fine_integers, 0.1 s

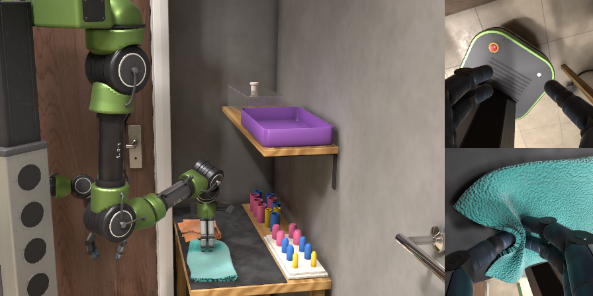R 393 -240 766, -16 -14 -98, -71 -67 21, 3, tips 0 -10 143, 12 10 145, -12 10 145. L 258 60 703, 0 0 -100, 45 -89 0, 56, tips 0 37 145, 12 -36 147, -12 -36 146. Base. Camera -868 -1265 1480, 77 59 -24, 61 -79 0
39333,-24050,76612,27002,-11729,-1287,344,0,-1049,14345,1152,1017,14515,-1151,994,14492,25763,6034,70278,30557,7295,42,5562,0,3684,14533,1151,-3586,14675,-1151,-3589,14635,0,0,0

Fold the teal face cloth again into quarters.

39151,-24239,77987,27400,-11910,-957,0,0,-109,13950,1152,378,14290,-1151,331,14219,25748,6020,70290,30556,7295,41,5559,0,3680,14535,1151,-3640,14678,-1152,-3624,14640,4,4,0
